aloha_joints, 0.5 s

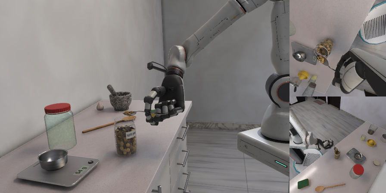R joints 39 -1 130 41 65 54, 555 -116 164, 83 55 -12, -14 0 -99, 0, tips 27 56 154, 29 74 156, 9 64 89, -15 61 79, -31 59 73. Torso joints 526. Camera 882 684 430, -36 -90 -23, -92 39 -6
[0.689, -0.022, 2.274, 0.712, 1.137, 0.948, 0.00, 0.027, 0.056, 0.154, 0.029, 0.074, 0.156, 0.009, 0.064, 0.089, -0.015, 0.061, 0.079, -0.031, 0.059, 0.073, 0.526]

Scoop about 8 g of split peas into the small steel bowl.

[0.713, 0.074, 2.107, 0.516, 1.418, 1.115, 0.00, 0.031, 0.070, 0.147, 0.029, 0.060, 0.148, 0.009, 0.064, 0.089, -0.014, 0.061, 0.079, -0.030, 0.059, 0.073, 0.526]
